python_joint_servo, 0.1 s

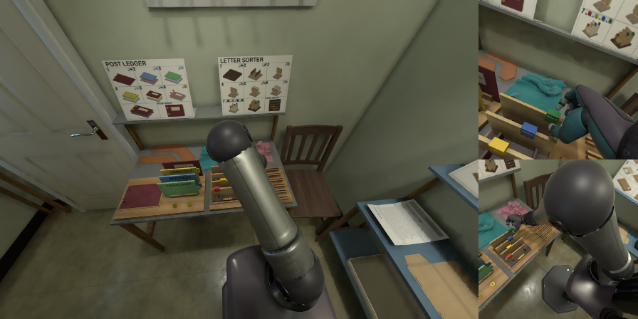R joints -33 49 -36 111 -45 -40 78, 599 112 181, 15 35 -92, 99 0 16, 18, tips 15 24 124, 15 70 125, 6 44 72, -10 39 64, -21 38 58. Torso joints 743. Base. Camera 21 148 867, 66 -6 -75, -9 -100 0
arm.servo_j([-0.576, 0.852, -0.636, 1.932, -0.794, -0.691, 1.364])
arm.gripper.move(0.018)
arm.move_thumb(0.015, 0.024, 0.124)
arm.move_index(0.015, 0.070, 0.125)
arm.move_middle(0.006, 0.044, 0.072)
arm.move_ring(-0.010, 0.039, 0.064)
arm.move_little(-0.021, 0.038, 0.058)
torso.move(0.743)
base.move(0.000, 0.000, 0.000)

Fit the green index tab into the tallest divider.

arm.servo_j([-0.575, 0.811, -0.636, 1.938, -0.834, -0.666, 1.386])
arm.move_thumb(0.015, 0.023, 0.124)
arm.move_middle(0.006, 0.044, 0.074)
arm.move_ring(-0.010, 0.039, 0.065)
arm.move_little(-0.021, 0.039, 0.058)
